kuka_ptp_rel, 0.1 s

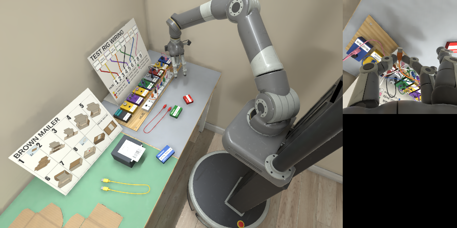R joints 35 57 31 75 -49 66 -166, 697 -189 912, -1 0 -100, -86 51 1, 10, tips 0 -19 176, 30 100 174, 0 15 178, -30 100 173. Torso joints 814. Base. Camera 64 595 1777, 37 -44 -82, -76 -65 0

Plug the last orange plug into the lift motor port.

PTP_REL {A1 -0.35, A2 1.24, A3 -0.37, A4 -0.52, A5 -0.12, A6 -0.92, A7 0.47}
GRIP(0.0)
